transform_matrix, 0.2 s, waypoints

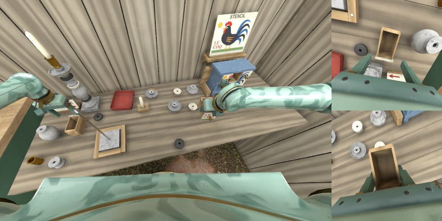R 423 -221 1001, 42 0 -91, 1 -100 1, 57. L 443 524 954, 0 1 -100, -14 99 1, 82. Base. Camera 110 -1 1454, 56 -1 -83, -2 -100 0
right matrix: 0.906 0.007 0.424 0.423 0.010 -1.000 -0.004 -0.221 0.424 0.008 -0.906 1.001; gripper: 0.057
left matrix: -0.990 -0.140 -0.002 0.443 -0.140 0.990 0.006 0.524 0.002 0.006 -1.000 0.954; gripper: 0.082
base: 0.000 0.000 0.000

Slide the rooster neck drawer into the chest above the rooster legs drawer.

right matrix: 0.906 0.008 0.424 0.423 0.010 -1.000 -0.004 -0.221 0.424 0.008 -0.906 1.001; gripper: 0.050
left matrix: -0.991 -0.131 0.004 0.447 -0.131 0.991 0.006 0.520 -0.005 0.005 -1.000 0.923
